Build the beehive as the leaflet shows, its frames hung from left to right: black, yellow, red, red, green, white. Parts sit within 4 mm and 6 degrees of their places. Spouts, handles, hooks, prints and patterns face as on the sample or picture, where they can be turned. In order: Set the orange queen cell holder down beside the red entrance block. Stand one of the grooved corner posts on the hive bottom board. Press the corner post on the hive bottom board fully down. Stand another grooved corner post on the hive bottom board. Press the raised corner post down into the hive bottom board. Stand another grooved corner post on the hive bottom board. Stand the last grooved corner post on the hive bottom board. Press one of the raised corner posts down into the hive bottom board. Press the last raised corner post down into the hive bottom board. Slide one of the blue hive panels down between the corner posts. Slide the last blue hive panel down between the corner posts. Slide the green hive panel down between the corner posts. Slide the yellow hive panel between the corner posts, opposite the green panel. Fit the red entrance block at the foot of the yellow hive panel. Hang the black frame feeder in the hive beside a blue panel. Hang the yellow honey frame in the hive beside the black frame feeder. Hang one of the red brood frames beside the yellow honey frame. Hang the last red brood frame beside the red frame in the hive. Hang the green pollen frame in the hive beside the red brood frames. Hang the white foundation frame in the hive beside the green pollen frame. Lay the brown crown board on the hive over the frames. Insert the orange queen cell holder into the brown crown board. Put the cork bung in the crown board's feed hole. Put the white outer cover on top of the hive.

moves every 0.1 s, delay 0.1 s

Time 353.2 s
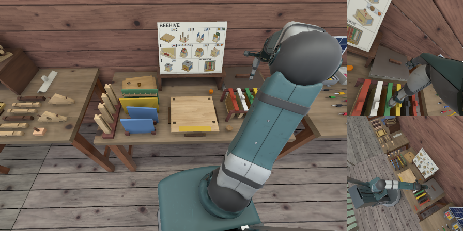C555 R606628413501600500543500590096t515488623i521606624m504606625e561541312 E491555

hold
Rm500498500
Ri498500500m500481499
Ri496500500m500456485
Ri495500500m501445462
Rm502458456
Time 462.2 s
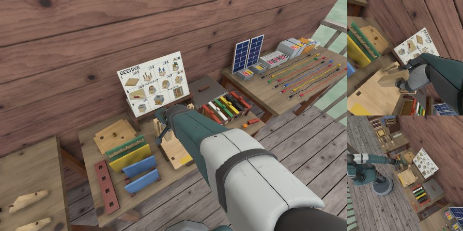C552 R496637344517598512442500582024t519528625i524568625m505566623e531541244 E570553

hold
hold
hold
hold
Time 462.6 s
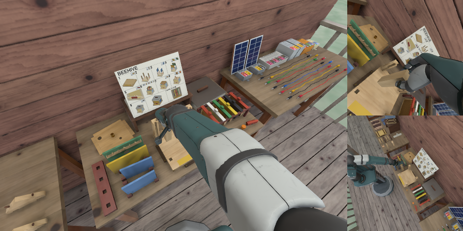C552 R496637344517598512442500582024t519528625i524568625m505566623e533541245 E570553

hold
R501508497
R501517494499500500500
R503529490498501500500
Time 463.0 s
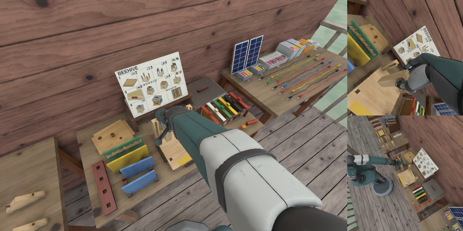C552 R496639344517598512442500582024t519528625i524568625m505566623e533541245 E570553

R504537488498501500500
R505543486497501500500
R505544486
R505541487498501500500
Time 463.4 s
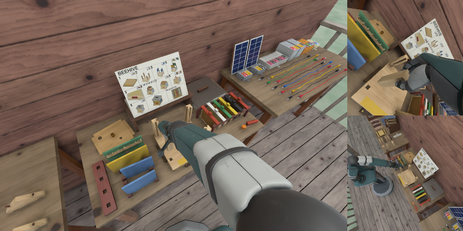C552 R498655338517598508443503582024t519528625i524568625m505566623e531544249 E570553

R504537488498501500500
R503529491498500500500
R501520495
R500510498
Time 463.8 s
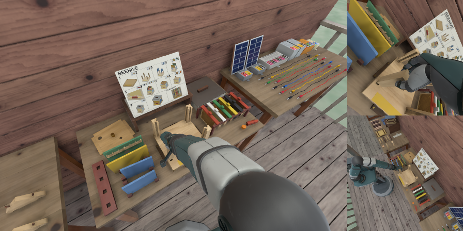C552 R499669334518598505444506583024t519528625i524568625m505566623e529548255 E570553

R500503499500500500500
hold
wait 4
R500500499
R500501499
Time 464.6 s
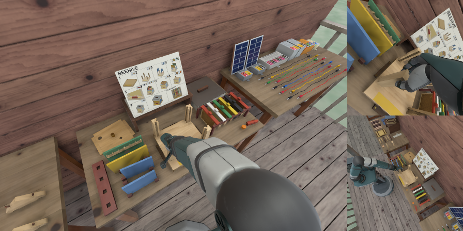C552 R499671334518598505444506583024t519528625i524568625m505566623e528549256 E570553

R500503500
R501505500
R501506500
R500507499
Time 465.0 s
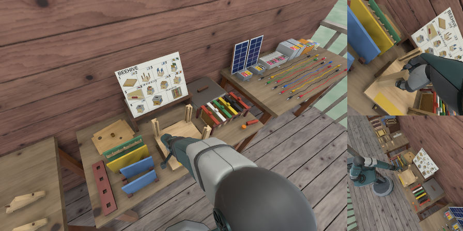C552 R500673334518598505444506583024t519528625i524568625m505566623e528550257 E570553

R500508499
R500511499
hold
R500506500
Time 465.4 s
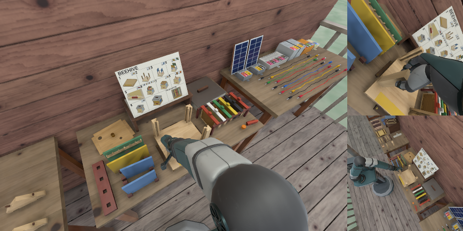C552 R499675334518598506444505583023t519528625i524567625m505566622e528551258 E570553

hold
hold
hold
R501501499t500516496i499492498m500493498
R500499499t500501500i500499500m500499500
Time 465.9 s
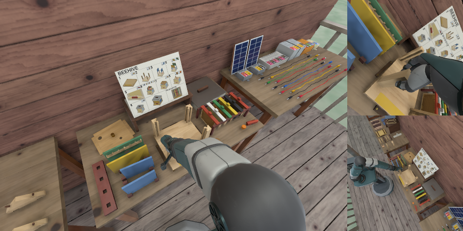C552 R499675334518598506444505583024t519528625i524567625m505566622e528552259 E570553

Rt500498500i500502500m500502500
Rt500497499i500504500m500504500
Rt499488499i500511500m500512501
Rt497474498i499524500m500525502
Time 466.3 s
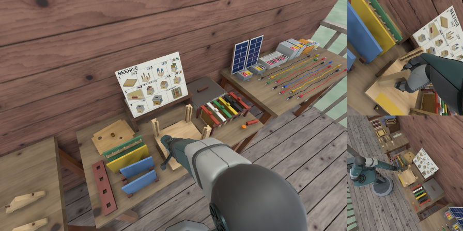C552 R499675334518598505444506583030t519524625i524571625m504569623e528551258 E570553

Rt497471499i498527501m500524503
R500500500i498516500m500520501
R500502501501503502500t499491500i499508500
R499506502504505505500
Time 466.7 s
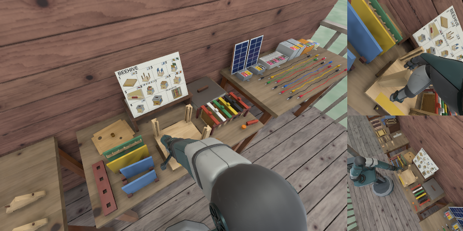C552 R499675334518598505444505583086t516495624i522597626m504596625e528552258 E570553

R499510502506508509500
R499512503508510511500i499500500m500501500
R499513503509511513500
R498514503509511514500
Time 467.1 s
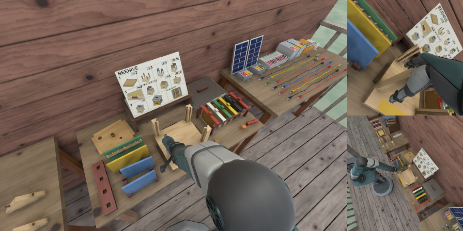C552 R498679335506599513455491589090t516494624i521599626m504599625e527554261 E570553

R498513502507508512500
R499511502505505508500t499500500
R500509501503503504500
R500508501502501502500
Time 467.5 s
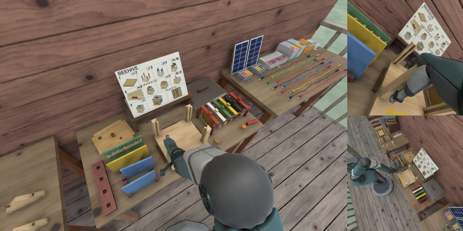C552 R497684337493597522467477592090t515494624i521599626m504599625e526559265 E570553

R500507500
R500507500
R500506500
R500507499
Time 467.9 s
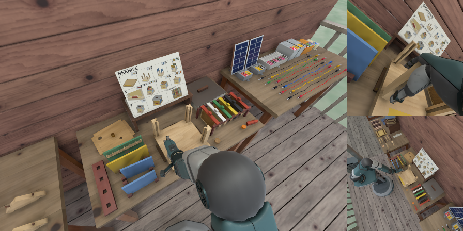C552 R497687337492597523468475592090t515494624i521599626m504599625e525562267 E570553

R501509499
R501511499499500500500
R501513498
R501514498
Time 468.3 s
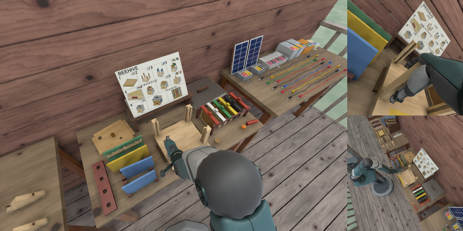C552 R497688338492597524468475592090t515494624i521599626m504599625e525563269 E570553

R501516498
R501517498
R501518498
R501519498
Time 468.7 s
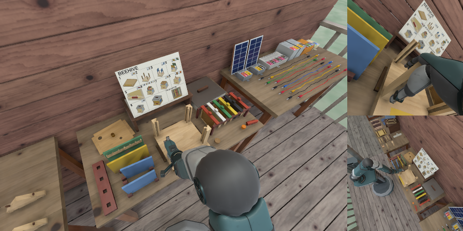C552 R497689338492597524468475592090t515494624i521599626m504599625e525564270 E570553

R501519498
R501518498
hold
hold
hold
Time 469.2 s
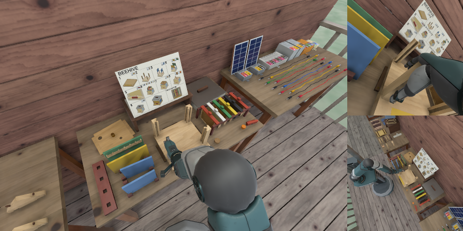C552 R497690338491597524469475591090t515494624i521599626m504599625e524565271 E570553

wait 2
R501500498
R501483499
R500473502
R501469500
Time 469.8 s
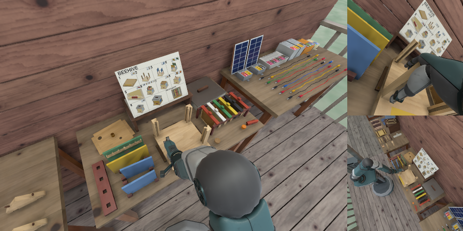C552 R497688337492597522468476592090t515494624i521599626m504599625e525562267 E570553

R501471499
R500473501
R500474501
R501473500
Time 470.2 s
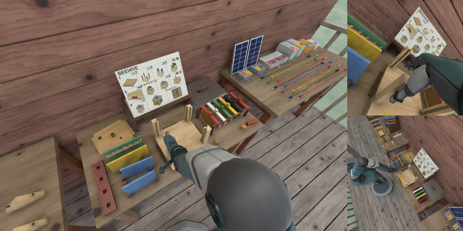C552 R497676337492597523468476592090t515494624i521599626m504599625e528554261 E570553

R500468501
R496465506
R488472521500499500500
R480485536
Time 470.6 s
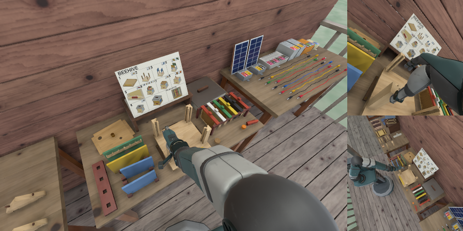C552 R496663338492597523468476592090t515494624i521599626m504599625e530547253 E570553

R475496544500498500500
R473499546
R473499545
R474500545501499500500
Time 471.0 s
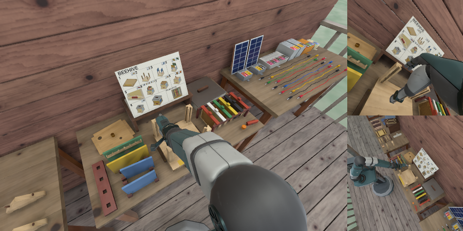C552 R487659355492597522466476591090t515494624i521599626m504599625e527553259 E570553

R474503544501498500500
R477506540
R485512525
R494516509
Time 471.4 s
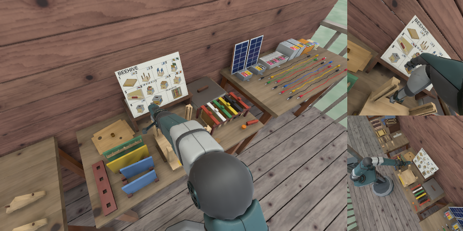C552 R476660373491597522464477590090t515494624i521599626m504599625e522565269 E570553

R499512501
hold
hold
hold
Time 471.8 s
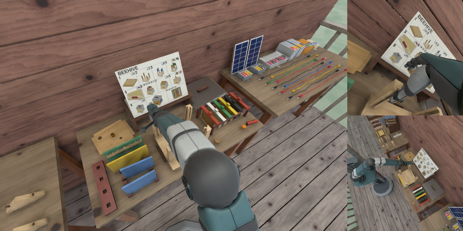C552 R475664375491597522464476590090t515494624i521599626m504599625e520570272 E570553

R500510499
R500522500
R500532500
R500535500
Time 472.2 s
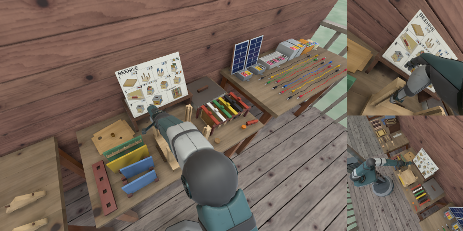C552 R475668375491597522464476590090t515494624i521599626m504599625e520572273 E570553

R500535499
R500532500
R500526500
R501521500
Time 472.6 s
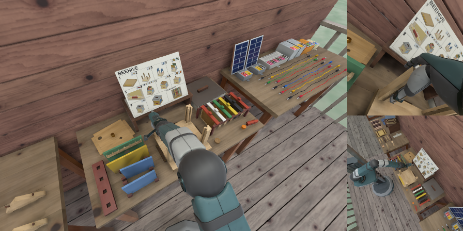C552 R475682375491597522464476590090t515494624i521599626m504599625e518581277 E570553

R500516500
R500514500
R500519498
R500522498
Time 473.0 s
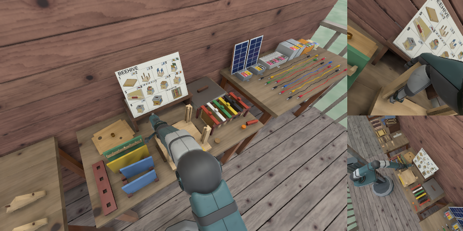C552 R474688376491597523464475590090t515494624i521599626m504599625e517586279 E570553

R500524498
R500523499
R501523498
hold
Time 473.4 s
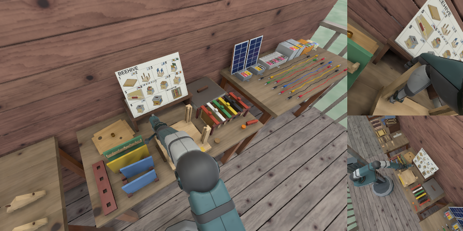C552 R474691377490597524464474590090t515494624i521599626m504599625e517588281 E570553

hold
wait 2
R501504499
R500485500
R500474502
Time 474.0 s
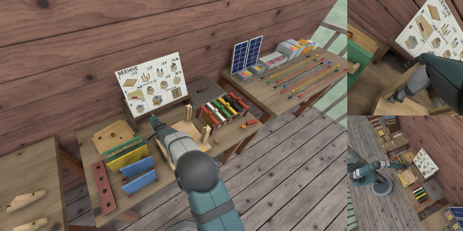C552 R473690376490597523464475590090t515494624i521599626m504599625e517587280 E570553

R501468500
R502471499
R500473500
R500475499
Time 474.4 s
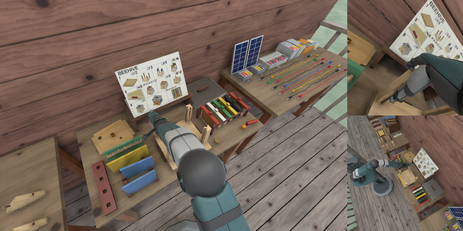C552 R474679376491597523464475590090t515494624i521599626m504599625e518579276 E570553

R501476496499502502500
R502481489498506507500
R503489482497510512500
R504494478496511514500
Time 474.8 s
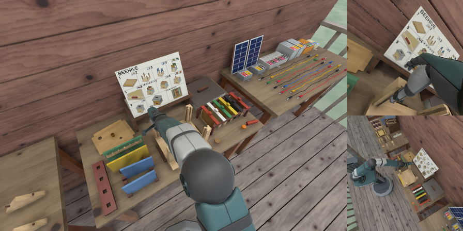C552 R474669374487597522468475592090t515494624i521599626m504599625e520572273 E570553

R504496477496512515500
R503497477496511515500
R503498477496511515500
R504498477495511515500
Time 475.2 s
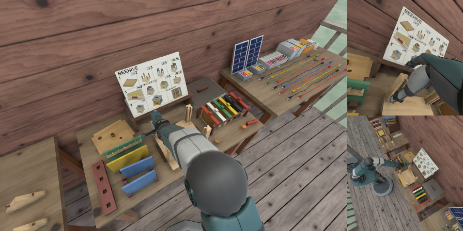C552 R475667365470593520489476596090t515494624i521599626m504599625e521565268 E570553

R504498477495511515500
R503498477495511515500
R503498477495510515500
R503498477496510515500
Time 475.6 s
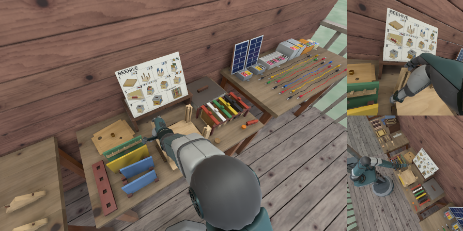C552 R476666355454586520510482598090t515494624i521599626m504599625e522559264 E570553

R504498476496510515500
R504499477495510515500
R503498479495509514500
R502499483497507511500
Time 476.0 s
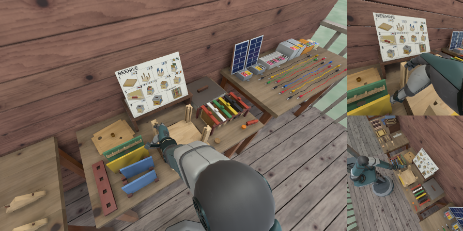C552 R477665346439576523527493596090t515494624i521599626m504599625e523555261 E570553

R501499489498504507500
R500500494499502504500
hold
hold
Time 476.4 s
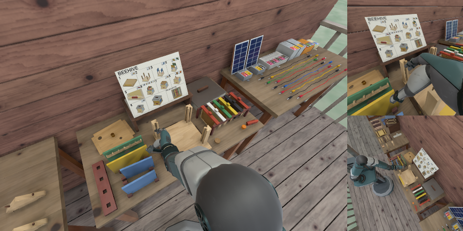C552 R478664341432569525535500594090t515494624i521599626m504599625e523554259 E570553

hold
B502500502
B508500510
B518500522
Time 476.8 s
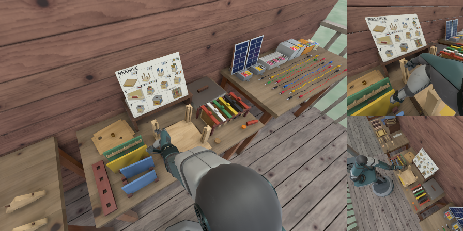C552 R478664341432569525535500594090t515494624i521599626m504599625e523554259 E570553

R501500500 B527501535
R501500500 B536502547
R499500500 B544502556
R499500500 B551503562
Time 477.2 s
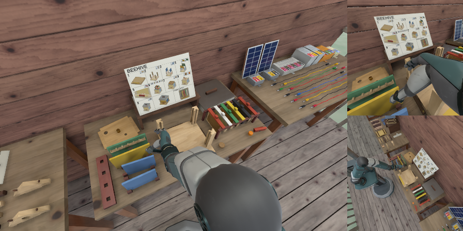C552 R478664341432569525535500594090t515494624i521599626m504599625e523554259 E570553

B556504570
B561504577
R499500499 B563505578
B565505580
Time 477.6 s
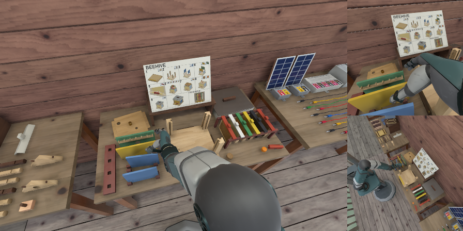C552 R477664341432569525534500594090t515494624i521599626m504599625e522554259 E570553

B565505580
B564505578
B560505575
B555504569
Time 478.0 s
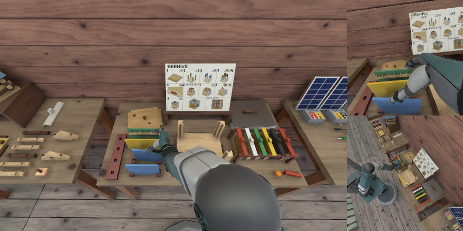C552 R477664340432569525534500594090t515494624i521599626m504599625e521554258 E570553

R499500500 B550503561
B544503553
B536502544
R500500500 B527502533
